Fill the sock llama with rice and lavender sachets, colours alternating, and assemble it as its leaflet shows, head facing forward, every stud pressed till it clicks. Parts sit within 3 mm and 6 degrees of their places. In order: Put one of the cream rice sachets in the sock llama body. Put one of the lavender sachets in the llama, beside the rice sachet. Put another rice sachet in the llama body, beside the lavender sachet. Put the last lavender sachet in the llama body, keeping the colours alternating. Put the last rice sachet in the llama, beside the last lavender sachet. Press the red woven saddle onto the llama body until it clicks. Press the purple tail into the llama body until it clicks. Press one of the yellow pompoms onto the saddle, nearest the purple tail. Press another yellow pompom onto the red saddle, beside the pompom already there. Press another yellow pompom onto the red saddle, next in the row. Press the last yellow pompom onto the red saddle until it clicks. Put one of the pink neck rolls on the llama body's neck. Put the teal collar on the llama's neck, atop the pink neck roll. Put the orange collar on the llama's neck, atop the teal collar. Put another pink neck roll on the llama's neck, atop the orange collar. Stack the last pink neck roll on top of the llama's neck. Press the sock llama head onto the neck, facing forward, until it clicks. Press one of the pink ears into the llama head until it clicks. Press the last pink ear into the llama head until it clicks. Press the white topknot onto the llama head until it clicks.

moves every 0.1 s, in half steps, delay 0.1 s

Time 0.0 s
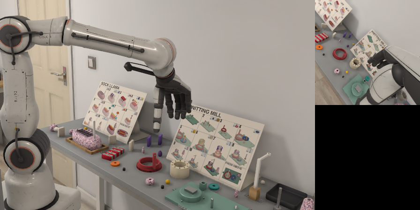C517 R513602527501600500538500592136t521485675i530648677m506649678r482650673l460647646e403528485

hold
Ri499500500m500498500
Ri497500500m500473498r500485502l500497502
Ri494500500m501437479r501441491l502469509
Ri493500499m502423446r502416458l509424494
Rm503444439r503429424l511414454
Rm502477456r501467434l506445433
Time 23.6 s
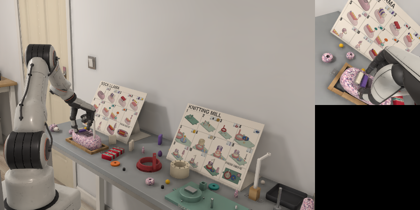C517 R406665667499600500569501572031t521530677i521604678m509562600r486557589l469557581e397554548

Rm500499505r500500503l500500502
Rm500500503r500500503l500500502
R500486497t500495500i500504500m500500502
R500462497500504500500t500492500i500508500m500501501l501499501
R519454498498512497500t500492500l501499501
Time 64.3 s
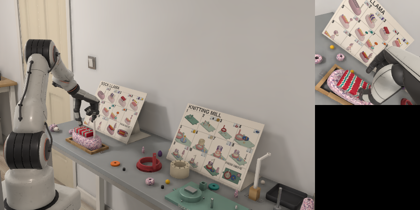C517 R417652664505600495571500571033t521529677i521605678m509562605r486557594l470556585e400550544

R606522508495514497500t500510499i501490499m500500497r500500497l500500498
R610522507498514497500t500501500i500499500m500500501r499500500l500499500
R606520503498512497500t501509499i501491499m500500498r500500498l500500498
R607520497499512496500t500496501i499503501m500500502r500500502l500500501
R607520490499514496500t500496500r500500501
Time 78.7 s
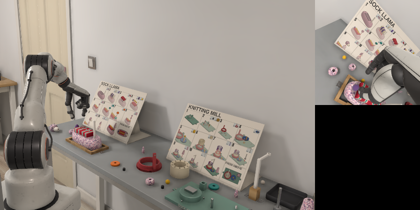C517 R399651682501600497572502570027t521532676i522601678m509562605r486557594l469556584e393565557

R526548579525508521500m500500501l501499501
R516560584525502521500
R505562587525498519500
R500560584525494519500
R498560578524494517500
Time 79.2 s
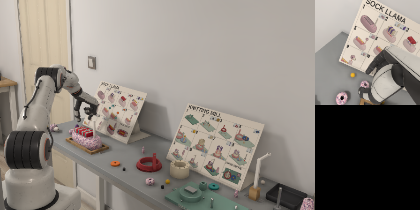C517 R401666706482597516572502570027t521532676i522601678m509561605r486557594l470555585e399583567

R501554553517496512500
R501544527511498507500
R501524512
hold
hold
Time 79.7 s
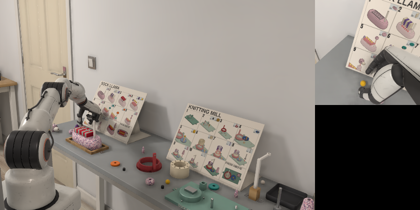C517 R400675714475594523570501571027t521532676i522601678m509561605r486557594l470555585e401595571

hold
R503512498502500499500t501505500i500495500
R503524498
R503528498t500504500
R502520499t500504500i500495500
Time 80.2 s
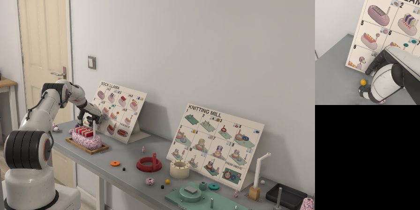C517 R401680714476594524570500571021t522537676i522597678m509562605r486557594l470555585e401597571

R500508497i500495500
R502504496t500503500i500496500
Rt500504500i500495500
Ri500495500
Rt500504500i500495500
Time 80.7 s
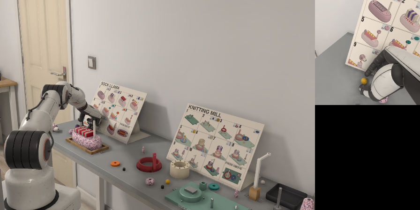C517 R401681714476594524570500571012t522542676i522589678m509562605r486557594l470555585e401597572

Rt499504500i500494500
Rt499504500i500495500
Rt499504500i500494500
Rt500504500i501494500
Rt501502499i501496499m500500499l500500499
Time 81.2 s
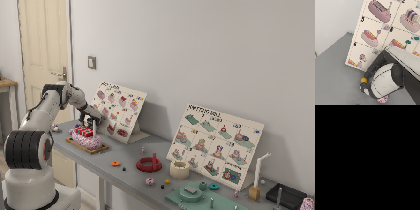C517 R401681714476594524570500571005t521546677i522583679m509562605r486557594l470555585e401597572

R500494497t501505499i501495498m500500496r500501496l500501497
R499474496500504500500t501505498m500499495r500500496l501500496
R499452493500506500500t500508498i500494498m500500495r500500496l501501496
R502444470502510499500m500500495r500500496l501501496
R507452444500516500500t500507499m500500495r500500496
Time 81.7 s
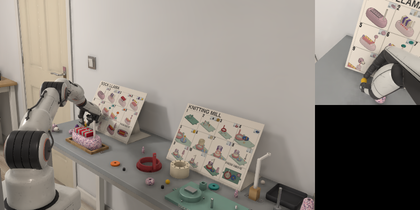C517 R401673712477594526574499568004t521546676i522582678m509562599r486557589l470556580e400589569

R506450429500518500500m500500496r500501496l500501497
R508446423499518498500m500501497
R507446415497518500500
R506448414497514500500i501493498r499502498l500500499
R506450411496510498500
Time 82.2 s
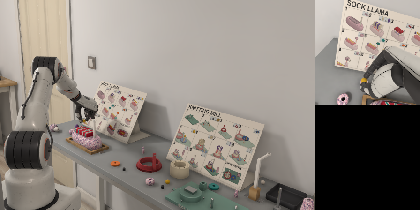C517 R402660692481593530583499555005t521547677i522582678m509563595r486558585l469558577e398562555

R505450409
R505464412496502501500
R504482415
R504504433497502500500
R503526465
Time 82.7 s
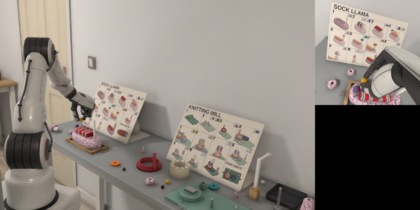C517 R404653670483594531585499552005t521546677i522582678m509563595r486559584l469557576e399546539

R500530490
R500518497
hold
R502496496
hold
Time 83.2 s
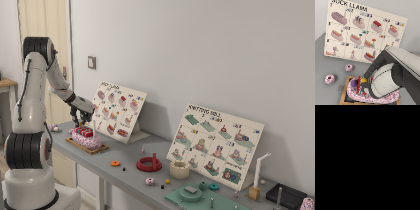C517 R403657669483594529585499552005t521546677i522582678m509563595r486559584l469557576e398547540

hold
R502506499
R502512499
R500510497
R500504497
hold
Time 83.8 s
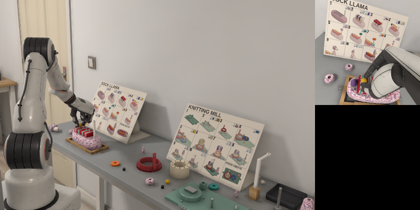C517 R403659669483594529585499552005t521546677i522582678m509563595r486559584l469557576e398548541

hold
hold
R502506499t502510497i501492498
R500512500t502516495i502486496
R500516500t503523493i504479493m500500498r500501499l501501499
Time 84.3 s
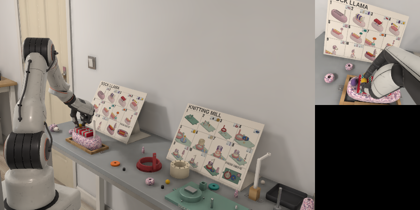C517 R403660669483594529585499552004t521547677i522582678m509563595r486559584l469557576e398548541

R498520501t503523493i504478492m500500496r500501497l501501498
R498522501l500501497
R498524501t502523493i503478492m500501497r500501497
hold
hold
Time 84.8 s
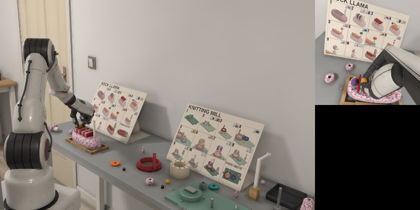C517 R403661669482594530585500552004t521547677i523581679m509564590r486560580l469559573e398549542

R500516497
R502508496
R502500496
R501492494
hold
R500494497
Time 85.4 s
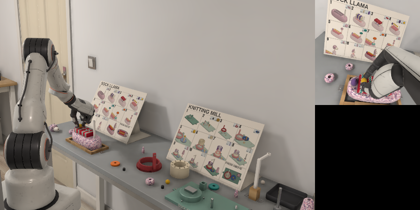C517 R403660669483594529585499552004t521548677i523581679m509564590r486560580l469559573e398548541

hold
hold
hold
hold
R503500498
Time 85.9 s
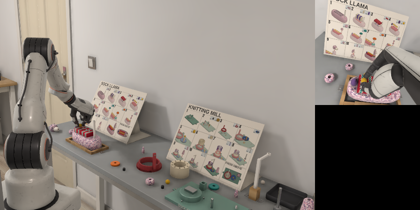C517 R403660669483594529585499552004t521548677i522581679m509564590r486560580l469559573e398548541

R503502498
R500502497
hold
hold
Rt502517495i503483494m500500499
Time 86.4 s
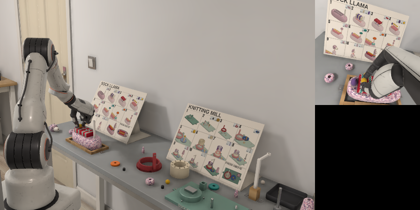C517 R403660669483594529585499552004t521547677i523581679m509564590r486560580l469559573e398548541

Rt501506498i501494498
Rt500499500i500501500m500500501
Rt500499500i500501500m500500501
Rt500498500i500502500
Rt500498500i500502500
Rt500495500i499507500m500499502r500499502l500499502
Rt500490500i498513499m500498507r500498506l501498505
Rt501492500i499511499m499501506r500498505
Rt500497500m499499508r500498509l502497505
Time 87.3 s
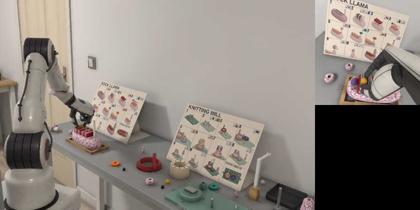C517 R403660669483594529585499552018t521538677i522592678m510563595r486559584l469557576e398548541

Ri500501500m499499507r500499507l501497504
Rt500501500r500499506l501498504
Rm500500503r500500503
Rm500500503r500500502l501501502
hold
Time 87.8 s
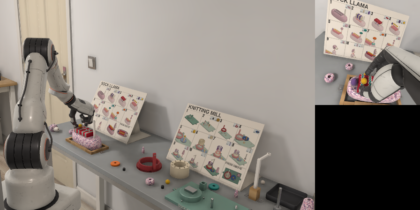C517 R403660669483594529585499552020t521537677i522596678m509561605r486557593l470555583e398548541

Rl500501502
hold
Rt500504500i500497500
R502496499t500506500i500495500
R500492500i500495500
Rt500505500i500495500
Rt500504500i500495500
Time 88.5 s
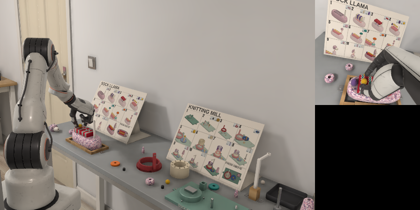C517 R403659669483594529585499552012t521543677i522591678m509561605r486557593l470555584e398548541

Rt500505500i500494500
Rt500505500i500494500
Rt500505500i500494500
Rt500500499i501494500
hold
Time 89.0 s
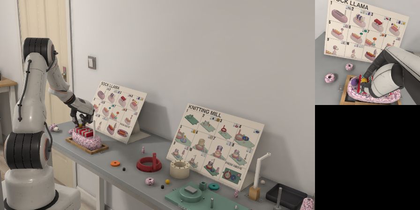C517 R403659669483594529585499552004t521547677i522583679m509562605r486557593l470555584e398548541

Rt500506498i501496498m500500499r500500499l500500499
Rt501511498i501494498m500500496r500500496l501501497
R502504499t501517496i501488496m500500495l501501496
R500508500t502522493i503481492m500500495r500500496l501501496
R500514500t502521493i503480492m500500495r500500496l501501496
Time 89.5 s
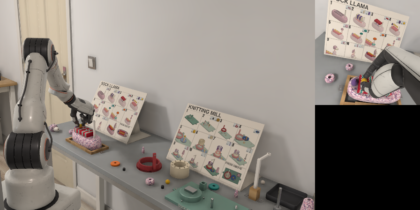C517 R403660669483594530585499552001t521549676i523581678m509562601r486557589l470556580e398548541

R500518500m500500496r500500496
R500520500m500500496r500501496l500501497
R500520500m500500496r500501496l500501497
R500520500
Rm500500496r499501496l500501497
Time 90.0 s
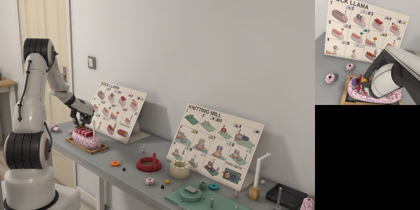C517 R403660670482594530585499552001t521549676i523581678m509562594r486558583l470558575e398549542

R502512499m500500496
R502502496
R503494495m500501497r500502498l500501499
R503490495
R503488495
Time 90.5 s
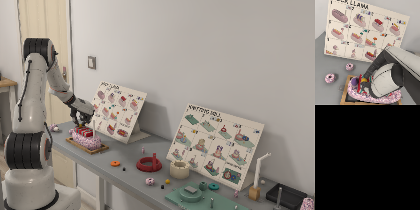C517 R403660669483594529585500552002t521549676i523582678m509563590r486560580l469559573e398548541

hold
hold
hold
R502500499t502516495i503485495r500501499
R500504497t501506499i501495499r500501500
R500504497t500499500i500501500r500499500
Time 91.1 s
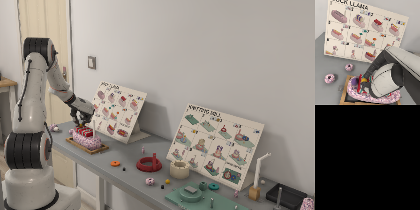C517 R403659669483594529585499552002t522549676i523582678m509564589r486561579l469560572e398548541

Rr500499500
Rt500498499i500501499
Rt500498500i499502500
Rt500494500i499506500m500499502r500500502l500499502
Rt500490500i499512500m500500503r500499502l500500504
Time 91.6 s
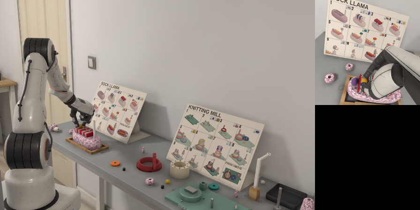C517 R403660669483594529585499552007t521546676i522585678m509564589r486560580l469560572e398548541

Rt500492500i499510500m500499510r500498508l500499505
Rm500499506l501497508
R502494499m500499510
R502478499499492498500t500495500i500504500m500500508r500500503l501499503
R504460499496482498500t500495500r500500503l501500502
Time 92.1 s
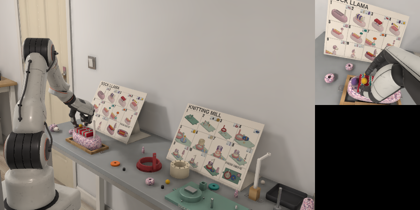C517 R403659669483594529585499553020t521537676i521597678m509561600r486558588l469556582e399548541

R507462499498472497500l501500502
R508470501498466494500r499500503
R507478499495464494500r499500503l500499502
R508474501495464494500
R510476500497464492500r500500502
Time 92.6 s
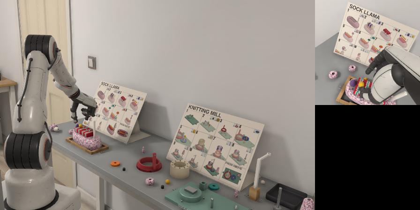C517 R404651669481596520566498575027t521533676i522600678m509562605r486557593l470556584e403544537

R508478501498464494500
R508476501498464494500
R507476499498466494500
R507478499496466495500
R507480502496466495500
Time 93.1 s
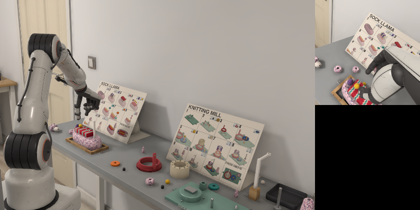C517 R407646669483598511538496592027t521533676i522600678m509562605r486557594l469555585e407544536

R508480504496464495500
R507484502498464494500
R508486501497464492500
R508490504495464494500
R517494512498464497500
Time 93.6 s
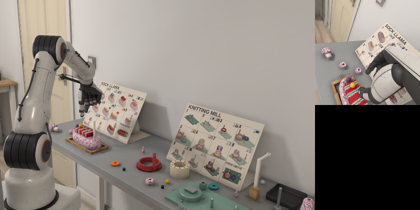C517 R409642670489599502505498600027t521533676i522600678m509562605r486557594l469555585e410547539

R529502521499464498500
R536520530500464500500
R540540535501462502500
R530556525501464502500
R516558513503464498500
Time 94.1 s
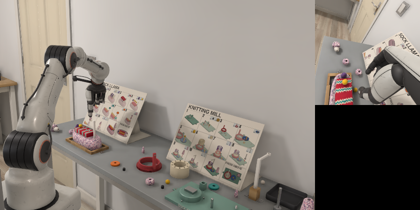C517 R417648678492600498470500595027t521533676i522600678m509562605r486557594l469555585e418561552

R504564502505464496500
R500570497505466496500
R502576496505466496500
R500576497505466496500
R500560497503472498500
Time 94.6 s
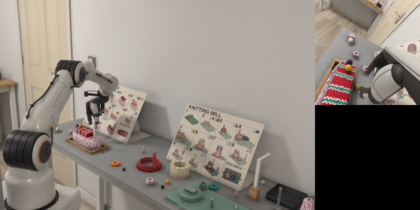C517 R418667679498600499439500580027t521533676i522600678m509562605r486557594l469555585e422574561

R500544497503480498500
R502522496502488499500
hold
hold
hold
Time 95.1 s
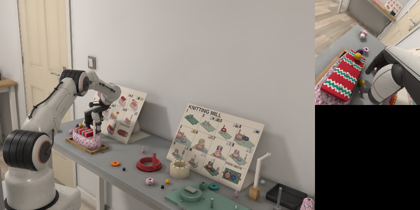C517 R418675679500600500429500570027t521533676i522600678m509562605r486557594l469555585e423580564

R502510499t500501500i500498500
R502522499t500504500i500495500
R502526499i500495500
R502520499502500499500t500504500i499494500
R500510497t500503500i500494500
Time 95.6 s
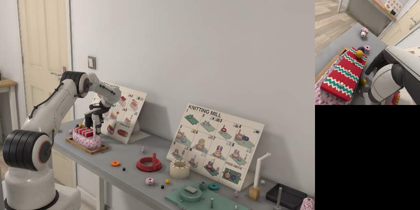C517 R418680679500600500429500571021t521536676i522596678m509562605r486557594l469555585e423583565

Rt500503500i500494500
Rt500503500i501494499
R502498499t500504500i500494500
Rt500504500i500495500
Rt500504500i500496500
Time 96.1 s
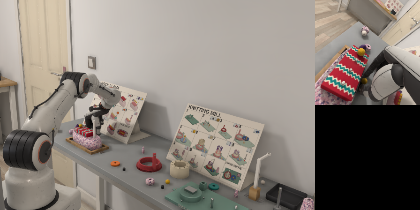C517 R418681680500600500429500571012t521541676i522587678m509562605r486557594l469555585e423583565

Rt500504500i501494500
Rt500504500
Rt500504500i501495500
Rt500501500i500498499
R500494497500502500500t500504499i500494498m500500497r500500497l501501497
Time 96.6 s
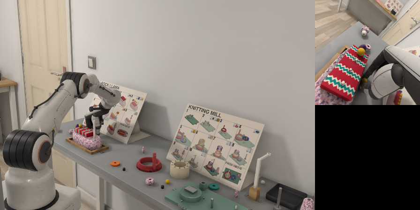C517 R418681680500600500429500571005t522545677i523582679m509562605r486557594l469555585e423582565

R500478497500510500500m500499495r500500496l501501496
R500456497500520500500t500506499i501494499r500500496
R500436497500528500500m500500495r500500496l501501496
R500426497500532500500m500500495r500500496
R498428491502536499500t501506498r500501496l500501497
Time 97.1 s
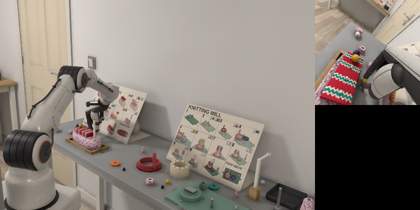C517 R418671679500600500442500582005t521545677i523581679m509562599r486557588l470557580e421571559

R495436484502536499500m500501497r500501497l500501497
R493448475499536498500
R494458469499536498500m500501498r500502498
R490466465499536498500
R486470466499536498500
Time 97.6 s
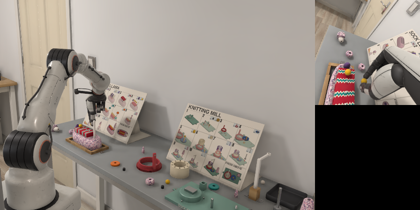C517 R417657674499600501474499597005t521546676i523581679m509563595r486559584l469558576e414554547

R484472470499536498500
R483476475499536498500
R484480482498534497500
R482482486498532497500
R481484489499534496500
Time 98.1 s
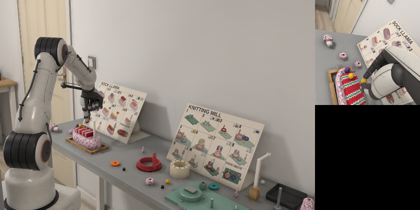C517 R412650668499600501508499600005t521546676i523581679m509563594r486560584l470558576e408546539

R481488489499536496500
R484504490498536497500
R488524491498536497500
R493538495499528496500
R498540497500522497500
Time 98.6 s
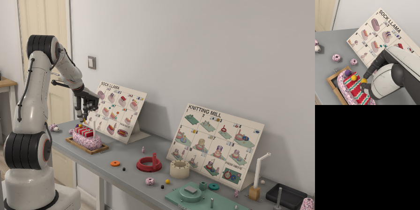C517 R408652666499600500540500592005t521546676i523581679m509563594r486560584l470558576e402546539

R500526497
R500510497499504498500
hold
Rt502505499
hold
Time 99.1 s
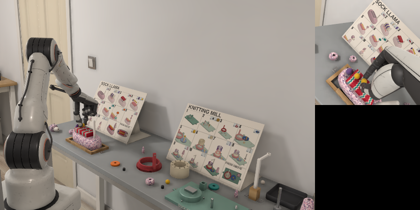C517 R408657666500600500547500588005t521546676i523581679m509563594r486560584l470558576e401548541

R503500500
R504502502
R504506499
R503508498
R500506497
